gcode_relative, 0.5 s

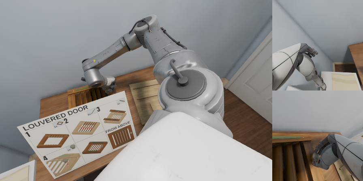R 555 -387 68, 1 0 -100, 19 -98 0, 23, tips 15 28 135, 25 67 136, 7 68 135, -11 46 60. L 583 305 578, 0 0 -100, -100 0 0, 104, tips 9 10 133, 25 -112 135, 6 -113 135, -11 -113 131. Base. Head -54 50. Camera 101 -62 691, 38 -52 -77, -81 -59 0

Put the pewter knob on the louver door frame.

T1 G91 G1 X-2.0 Y0.6 Z0.7 A0.2 B-0.2 C-52.4 S8.1
